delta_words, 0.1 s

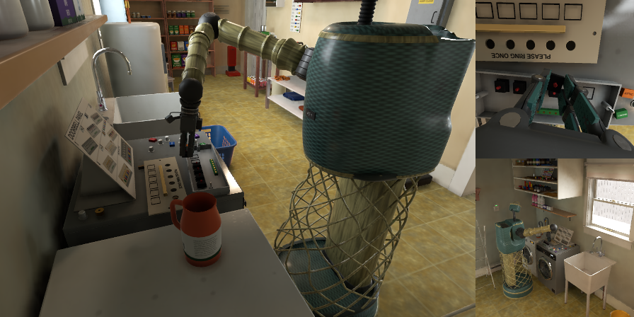R -193 485 967, -13 99 -6, -6 5 100, 25. Base. Camera 573, 0 47 88, 100 -1 0

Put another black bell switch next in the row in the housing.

R right 18 down 11 away 43 tipaway 1 ccw 9 tipleft 1 close 25 B500500500
